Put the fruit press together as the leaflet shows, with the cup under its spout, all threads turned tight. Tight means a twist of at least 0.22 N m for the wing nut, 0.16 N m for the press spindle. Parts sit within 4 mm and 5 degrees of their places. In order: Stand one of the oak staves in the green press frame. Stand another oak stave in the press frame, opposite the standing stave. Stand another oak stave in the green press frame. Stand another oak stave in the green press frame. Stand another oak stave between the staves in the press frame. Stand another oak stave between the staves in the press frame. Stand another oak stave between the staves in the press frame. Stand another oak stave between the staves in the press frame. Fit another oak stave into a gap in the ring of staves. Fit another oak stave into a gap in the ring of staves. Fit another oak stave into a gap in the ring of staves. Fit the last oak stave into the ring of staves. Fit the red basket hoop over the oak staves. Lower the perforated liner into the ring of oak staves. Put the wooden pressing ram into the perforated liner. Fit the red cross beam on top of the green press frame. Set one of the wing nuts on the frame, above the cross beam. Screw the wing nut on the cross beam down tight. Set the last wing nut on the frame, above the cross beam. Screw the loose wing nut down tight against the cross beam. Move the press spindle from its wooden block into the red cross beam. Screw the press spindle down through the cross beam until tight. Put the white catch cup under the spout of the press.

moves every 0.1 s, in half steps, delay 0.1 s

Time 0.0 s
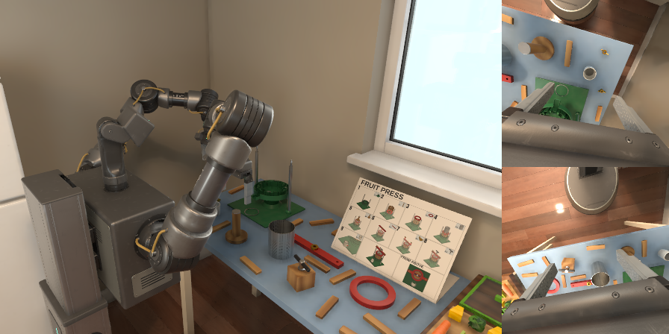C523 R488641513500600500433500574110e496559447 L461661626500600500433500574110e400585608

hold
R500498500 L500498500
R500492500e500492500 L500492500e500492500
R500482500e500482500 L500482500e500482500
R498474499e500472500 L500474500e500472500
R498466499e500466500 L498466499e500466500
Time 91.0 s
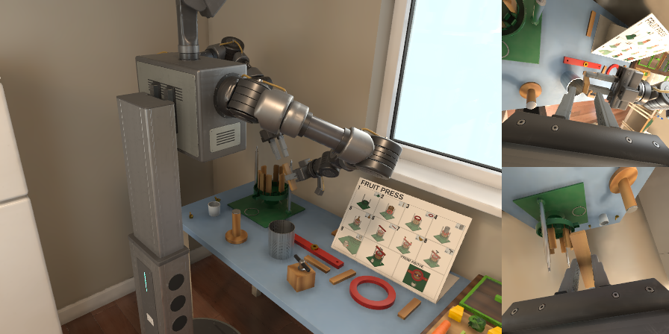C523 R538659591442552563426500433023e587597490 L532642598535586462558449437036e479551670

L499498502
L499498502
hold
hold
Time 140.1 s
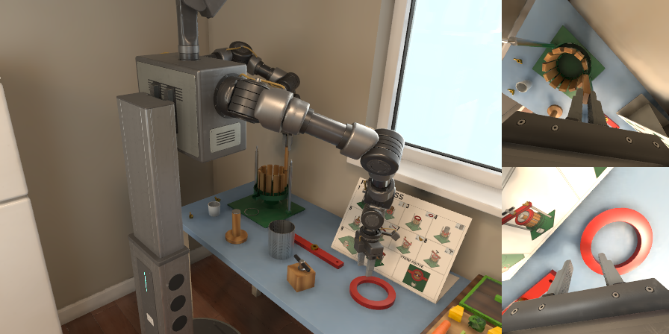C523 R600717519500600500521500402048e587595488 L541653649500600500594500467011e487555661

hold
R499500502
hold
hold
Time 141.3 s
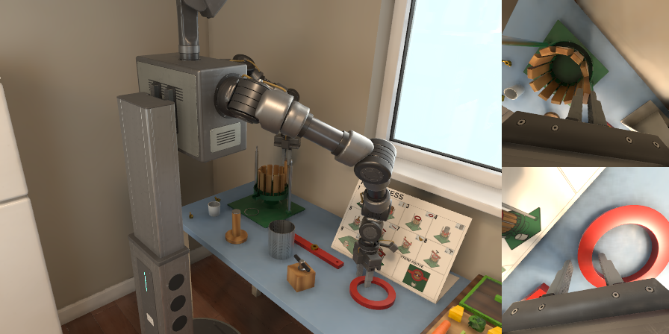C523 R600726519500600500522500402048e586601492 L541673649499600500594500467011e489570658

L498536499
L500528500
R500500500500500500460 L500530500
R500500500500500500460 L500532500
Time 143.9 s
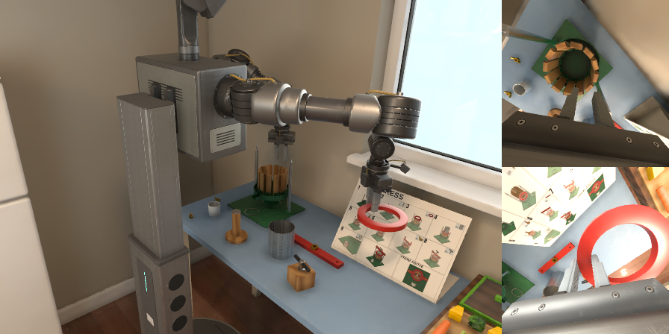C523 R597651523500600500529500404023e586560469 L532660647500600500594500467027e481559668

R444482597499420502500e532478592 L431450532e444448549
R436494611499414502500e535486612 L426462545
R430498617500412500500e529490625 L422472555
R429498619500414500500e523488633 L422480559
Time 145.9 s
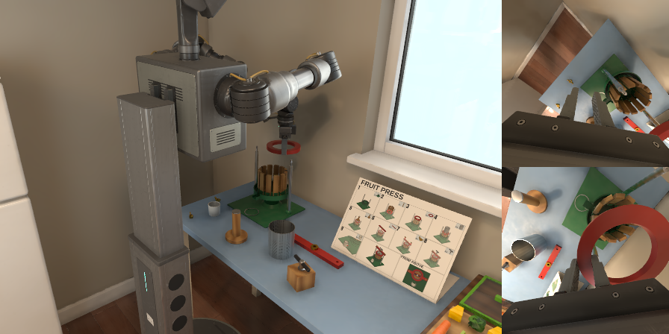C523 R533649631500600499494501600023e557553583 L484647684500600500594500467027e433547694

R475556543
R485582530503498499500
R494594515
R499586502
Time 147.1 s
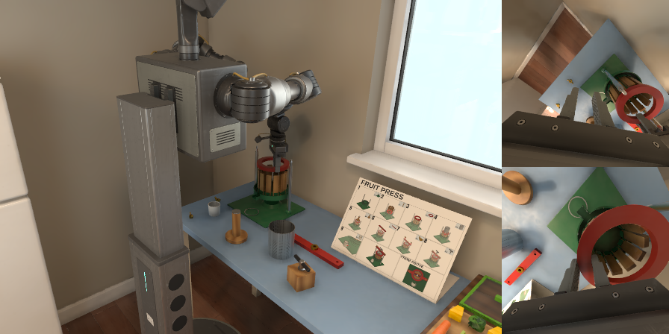C523 R529674639500600500481500598023e547571590 L484647683500600500594500467027e433547694

R499534497
R499526502
R497522501
R500518500
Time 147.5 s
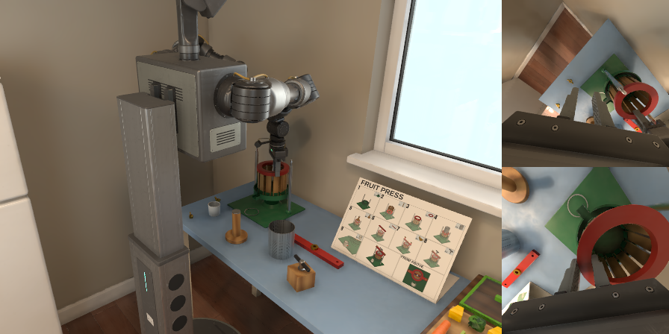C523 R529680639501600500481500598023e545576590 L484647683500600500594500467027e433547694

R501512498
hold
hold
hold
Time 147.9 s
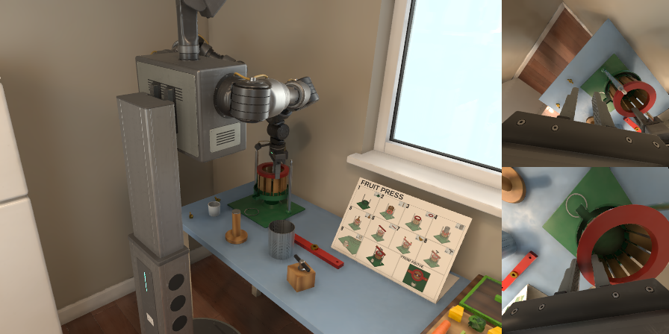C523 R529681638500600501482499598023e545577590 L484646683500600500594500467027e433547694

R497502501498498499500
hold
hold
hold
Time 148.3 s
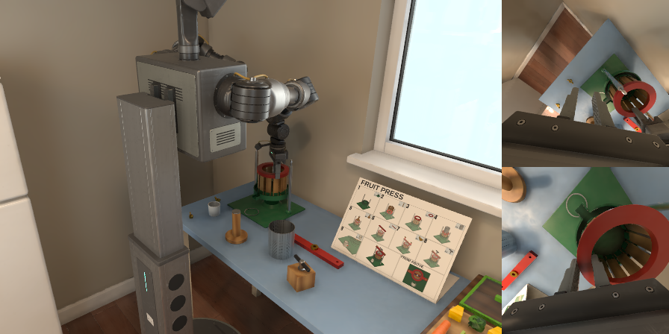C523 R529681639500600501481499598023e545577590 L484647683500600500594500467027e433547694

hold
hold
R497504498498500499517
hold
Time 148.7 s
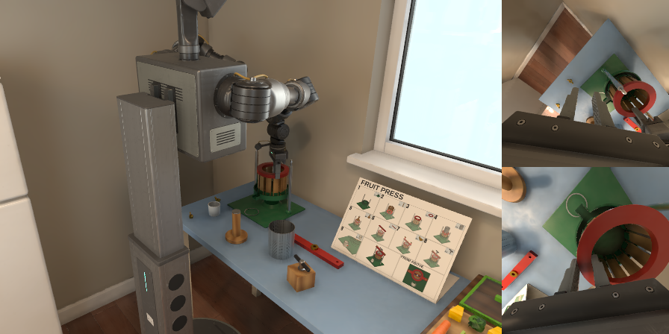C523 R529681639500600501481499598023e545577590 L484647683500600500594500467027e433547694

hold
hold
R500490500500500500506
R502472501
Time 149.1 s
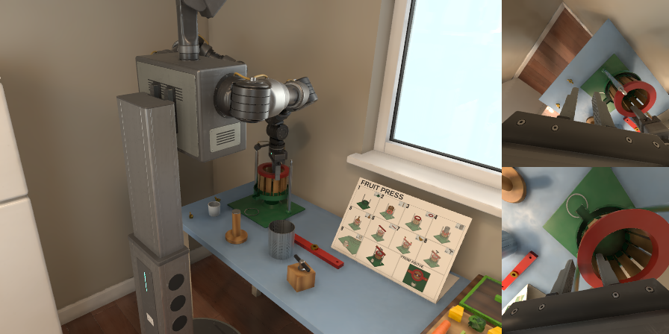C523 R529682639501600500481500598046e544577590 L484647683500600500594500467027e433547694

R501462505501506503510
R497470512503518506500
R494486527505536512526
R491494543506558522500
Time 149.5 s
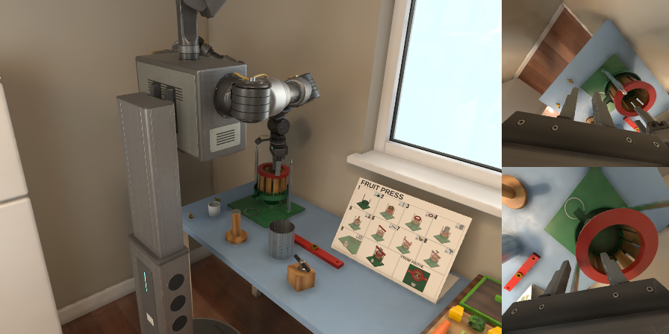C523 R528676641497600502493498600070e547574590 L484647683500600500594500467027e433547694

R490496554506572529534
R490498557505576531500
R489502547503562527513
R492508530502540517500
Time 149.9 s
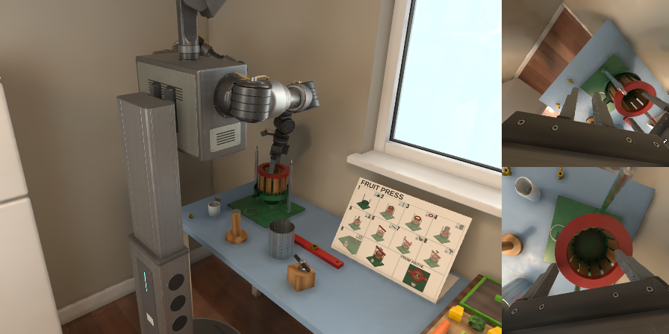C523 R527676652480597511541498591109e546581588 L484647683500600500594500467027e433547694

R495514516501520510500
R499520506
R501518503
R501514498
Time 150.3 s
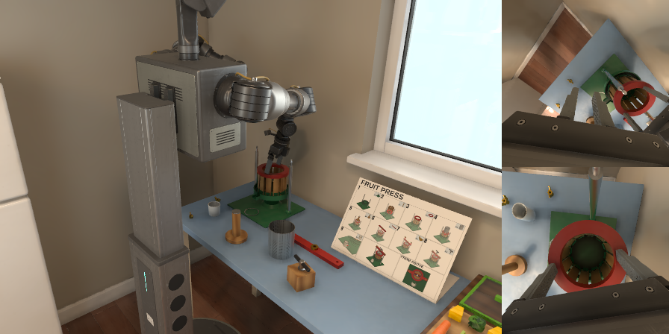C523 R525678654476596513549500587109e545584589 L484646683500600500594500467027e433547694

R504512498
hold
hold
hold
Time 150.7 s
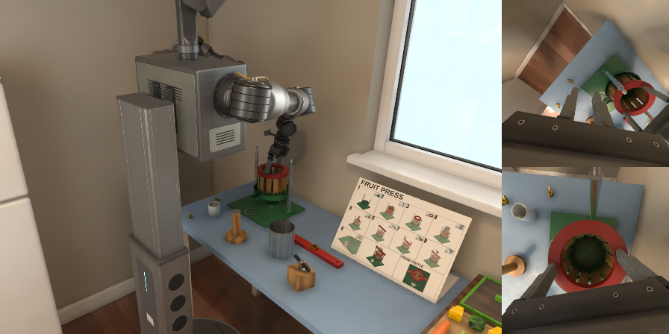C523 R526678654477596513549500587109e545584589 L484646683500600500594500467027e433547694

R500490496
R498468487
R485454466499496497500
R472456436499492495500
R469464410498490492500
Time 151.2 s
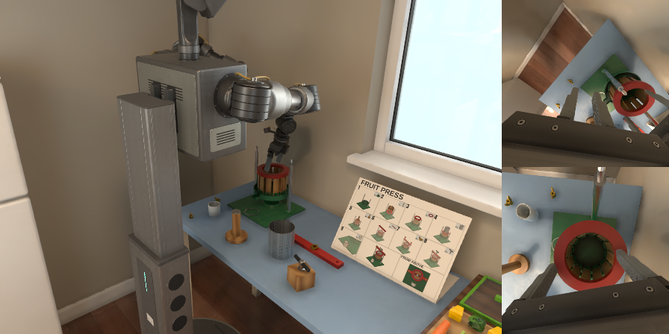C523 R525673651477597513548500588109e550581586 L484647684500600500594500467027e433547694

R476472394498490492500
R490482381498488492500
R504490373496488491500
R513496369496488491500
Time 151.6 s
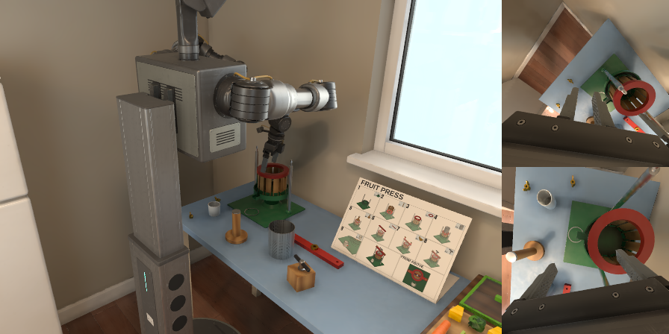C523 R520667628483598510541497591109e566576574 L484646683500600500594500467027e433547694

R519498368496488491500
R521500367495488493500
R524502366495488493500
R525506369495488493500
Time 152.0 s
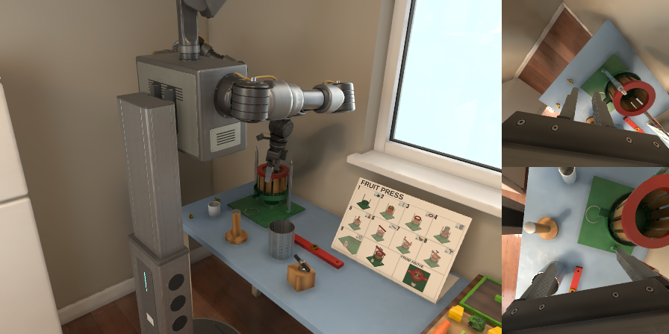C523 R524666603488599507534497594109e577575561 L484647683500600500594500467027e433547694

R525512369494488490500
R525524373494488490500
R522534379493486492500e523524448
R516548401495488493500e516536456
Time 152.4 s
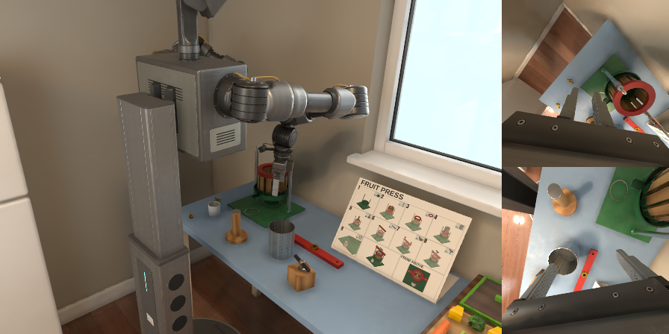C523 R528670577494600504526497597109e584578549 L484647683500600500594500467027e433547694

R510562427495490493500
R505580447495492493500
R504588461496492495500
R502580476
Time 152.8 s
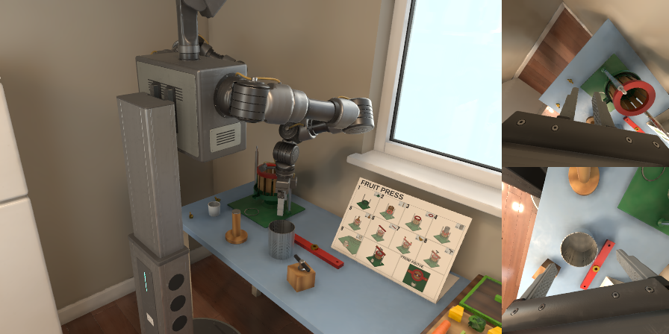C523 R530683563499600501519499598109e584591543 L484647683500600500594500467027e433547694

R502564489
R501536498501500498500
hold
R499500502
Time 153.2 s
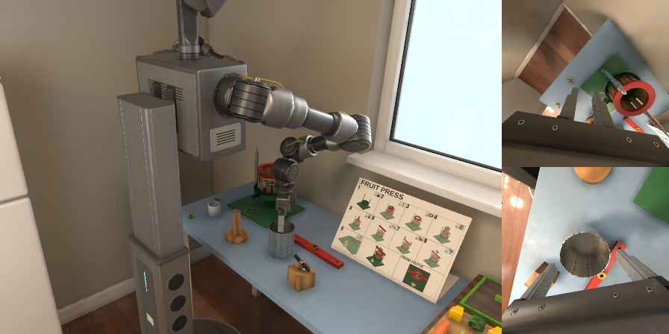C523 R531694560500600500517500599109e583597540 L484646683500600500594500467027e433547694

hold
hold
R498508499
R498518496
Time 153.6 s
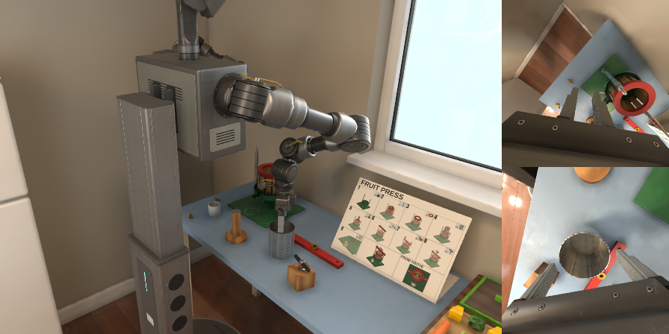C523 R531694561500600500517500599109e582597540 L484647683500600500594500467027e433547694

R498522496
R498520499
R500512500
R500506500
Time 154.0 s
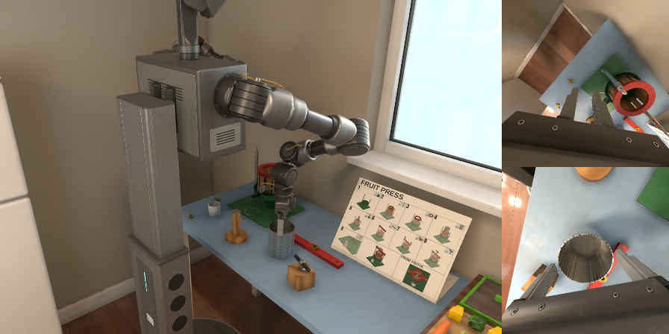C523 R530698560500600500517500599109e581601539 L484647683500600500594500467027e433547694

hold
R500500500500500500460
R500498500500500500460
R500500500500500500460
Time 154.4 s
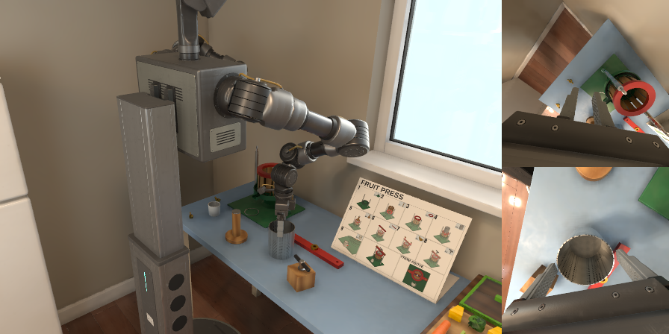C523 R530698560500600500517500599102e581601539 L484647683500600500594500467027e433547694

R500500500500500500490
R500500500500500500490
R500500500500500500490
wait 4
R500472500 L511500488500510500500
R504440500 L523500476500520500500
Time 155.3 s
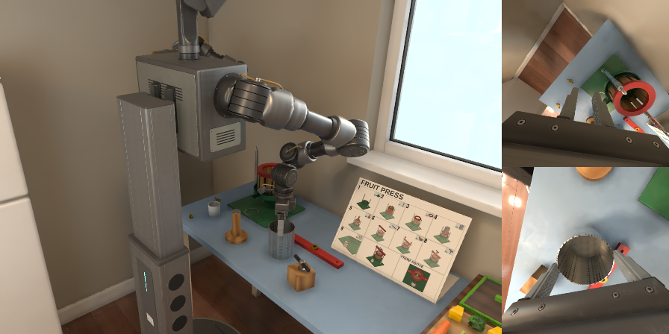C523 R530698560500600500517500599099e581601539 L484647683500600500594500467027e433547694

R520406502e524420514 L537500459500532500500
R537390503e531398502 L546500448500540500500
R550376506e535380488 L557498438500550500500
R555374504e533378471 L561498434500554500500e576490468
